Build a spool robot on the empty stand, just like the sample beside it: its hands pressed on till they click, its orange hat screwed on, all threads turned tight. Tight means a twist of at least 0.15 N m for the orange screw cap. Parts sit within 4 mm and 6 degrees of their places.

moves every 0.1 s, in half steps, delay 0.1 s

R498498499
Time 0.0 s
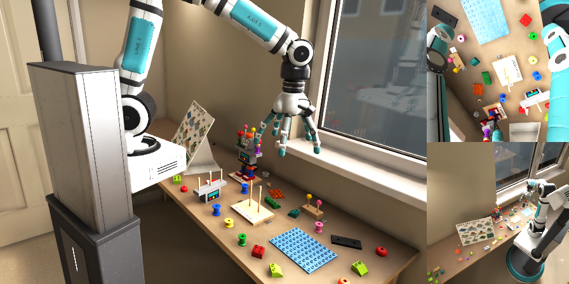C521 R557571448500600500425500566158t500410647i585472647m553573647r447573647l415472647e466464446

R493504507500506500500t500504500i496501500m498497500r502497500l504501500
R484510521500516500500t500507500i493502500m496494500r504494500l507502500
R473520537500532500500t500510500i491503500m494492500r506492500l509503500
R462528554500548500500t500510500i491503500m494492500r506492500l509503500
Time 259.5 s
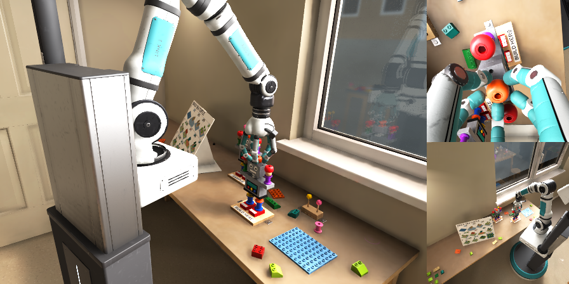C521 R541597478500600500416500554036t500474646i524492646m515521646r485521647l475492647e477465442

R499500497500394500500
R501498498502394501500
R500498500502422501500
R498498499501466498500
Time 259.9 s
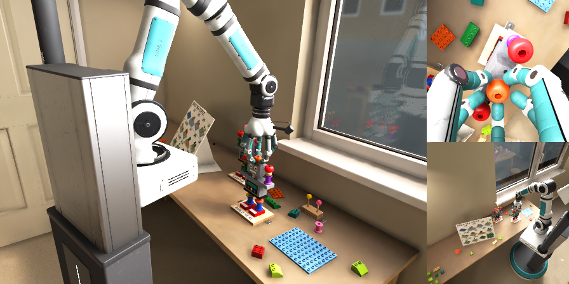C521 R542597478499600500402499479036t500474646i524492646m515521646r485521647l475492647e477465442

hold
R499500497500500500500
hold
hold
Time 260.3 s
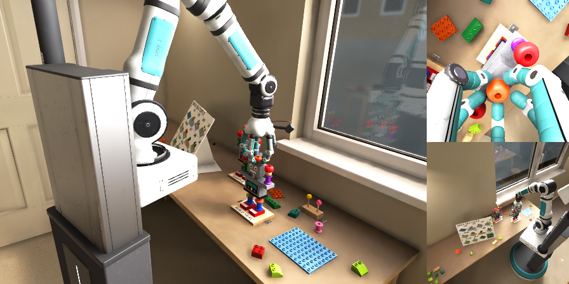C521 R541597478500600500404500471036t500474646i524492646m515521646r485521647l475492647e477465442

Rt500503500i497501500m498498500r502497500l504501500
Rt500504500i496501500m498497500r503496500l505501500
Rt500504500m498497500r503496500l505501500
Rt500504501i496501501m498496501r503496500l505502500
Rt500500501i501500500m498496500r501499499l501500499
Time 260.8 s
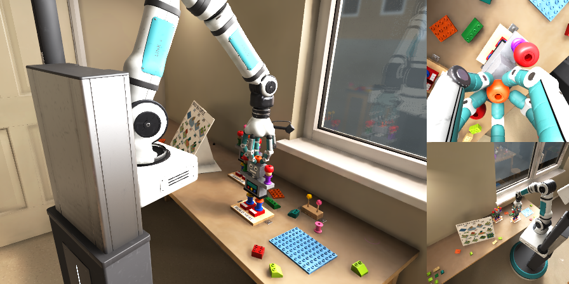C521 R541598478500600500404500472029t500478646i521493646m513519646r487518647l479493647e477465442

Rt500501499i498501499m499499499r502498499l502501499
R499502497500516500500t500511494i484505491m491488491r510486491l516505491
R499500497500540500500t500521488i472509482m484478482r517476482l528509482
R498498499500566500500t500525484i467511475m479472476r521471474l534511474
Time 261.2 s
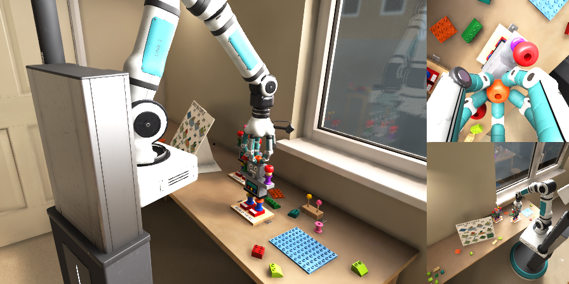C521 R541598478500600500403500476026t500479646i520493646m513517646r488517647l480494647e477465442

R498496499500588500500m480473476
R499496497500600500500m479474476l533510475
R501496498500606500500
R500498500500606500500
